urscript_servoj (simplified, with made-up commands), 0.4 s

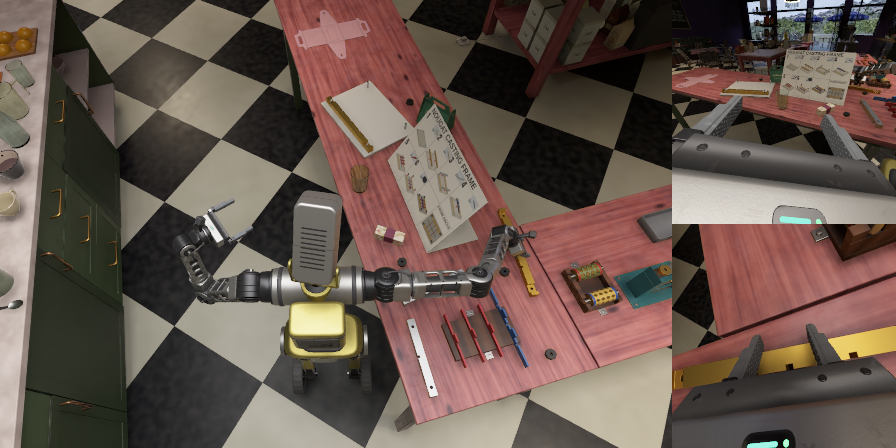R joints 70 93 -94 65 -123 51 77, 298 -809 968, 8 -67 -74, -99 -13 1, 60. L joints 15 41 55 136 -63 90 -18, 292 270 1281, 60 -79 -11, -79 -57 -23, 110. Torso joints 471. Base. Camera -465 -102 2547, 49 3 -87, 0 -100 -3
right: servoj([1.2247, 1.6158, -1.6344, 1.1376, -2.1508, 0.8821, 1.3356])
right: rq_move(115)
left: servoj([0.2666, 0.7094, 0.9598, 2.3803, -1.1080, 1.5640, -0.3191])
left: rq_move(0)
set_torso([0.471])
set_base([0.000, 0.000, 0.0000])

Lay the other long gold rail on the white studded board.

right: servoj([1.2216, 1.6220, -1.6221, 1.2244, -2.2084, 1.0016, 1.4935])
left: servoj([0.2675, 0.7110, 0.9579, 2.3809, -1.1087, 1.5623, -0.3177])
set_base([0.000, 0.000, -0.0003])
